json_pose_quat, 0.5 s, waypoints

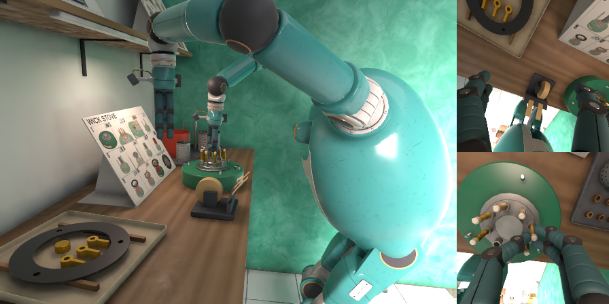R 503 -108 128, 7 -7 -100, 44 -89 9, 0, tips 0 -10 145, 12 10 148, -12 5 145. L 501 287 263, 1 0 -100, 50 -87 1, 126, tips 0 75 145, 12 -74 147, -12 -74 147. Base. Camera 148 945 386, 26 -94 -24, -96 -27 4
{"right": {"position": [0.503, -0.108, 0.128], "rotation": [0.041, 0.972, 0.228, 0.024], "gripper": 0.000, "thumb": [0.000, -0.010, 0.145], "index": [0.012, 0.010, 0.148], "middle": [-0.012, 0.005, 0.145]}, "left": {"position": [0.501, 0.287, 0.263], "rotation": [0.003, 0.966, 0.258, 0.004], "gripper": 0.126, "thumb": [0.000, 0.075, 0.145], "index": [0.012, -0.074, 0.147], "middle": [-0.012, -0.074, 0.147]}, "base": [0.000, 0.000, 0.000]}

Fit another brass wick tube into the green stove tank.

{"right": {"position": [0.503, -0.108, 0.121], "thumb": [0.000, -0.008, 0.144], "index": [0.012, 0.007, 0.147]}}
